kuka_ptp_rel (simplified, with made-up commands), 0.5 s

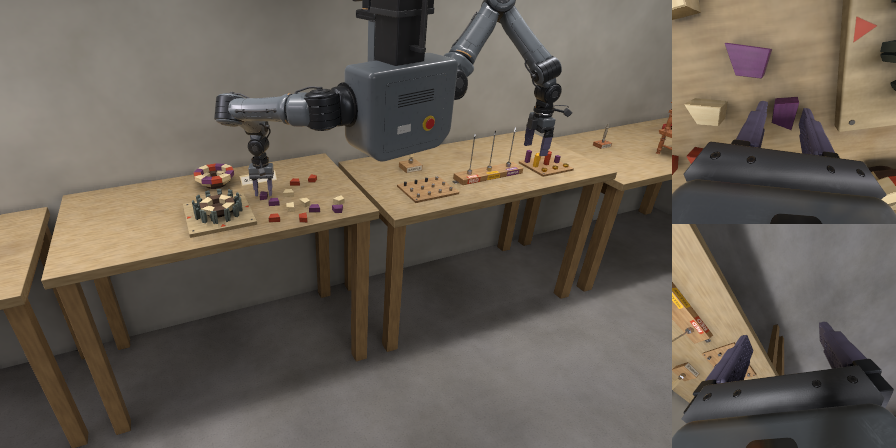R joints -17 138 -122 127 39 20 5, -111 -577 1108, 0 0 -100, -94 34 0, 94. L joints 84 37 -116 82 -61 -1 106, 517 271 887, 0 0 -100, 50 86 0, 46. Torso joints 514. Base. Camera -1149 907 1782, 74 -44 -51, -52 -86 -2

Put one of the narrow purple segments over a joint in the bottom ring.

L: PTP_REL {A1 -0.05, A2 -0.05, A3 0.00, A4 -0.07, A5 0.01, A6 0.03, A7 -0.02}
L: GRIP(21.4)
